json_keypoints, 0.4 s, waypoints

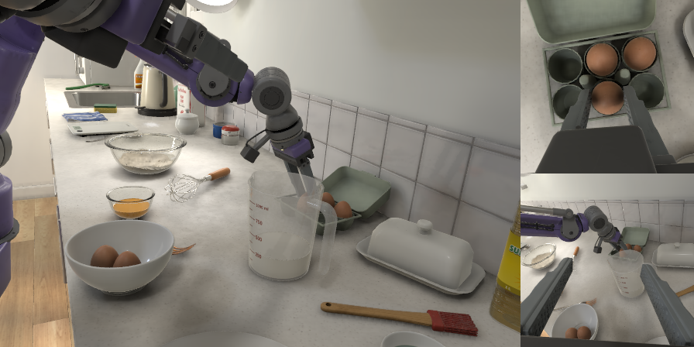R 462 -89 348, 17 95 -27, 91 -25 -33, 80. L 572 340 59, 35 28 -90, 63 -77 1, 38. Camera 579 -457 359, -13 94 -31, 99 15 6
{"right": {"points": [441.8, -202.7, 380.8, 416.3, -76.3, 364.5, 507.2, -101.8, 331.4]}, "left": {"points": [530.8, 307.4, 167.0, 590.5, 318.1, 59.5, 554.1, 362.7, 59.2]}}

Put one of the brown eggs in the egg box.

{"left": {"points": [530.7, 306.2, 157.2, 591.2, 315.7, 49.6, 552.9, 362.6, 49.3]}}
